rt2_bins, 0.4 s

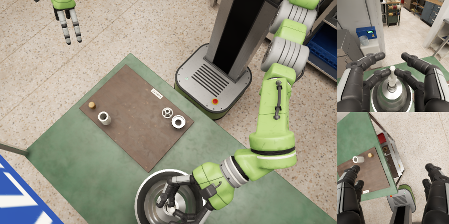R 630 -350 254, 34 14 -93, -33 -91 -26, 126, tips 18 -74 147, 18 74 147, -18 74 147, -18 -74 147. L 832 321 432, 85 -25 -45, -28 -96 0, 31, tips 19 24 147, 18 -24 147, -18 -11 142, -18 10 143. Base. Camera 816 293 1033, -23 -20 -95, -67 74 1

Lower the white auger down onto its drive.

0 128 128 128 128 128 128 0 128 128 128 128 128 128 128 128 128 128 128 128 128 128 84 128 128 128 191 128 128 128 128 128 128 128 128 128 128 128 128 128 128 128
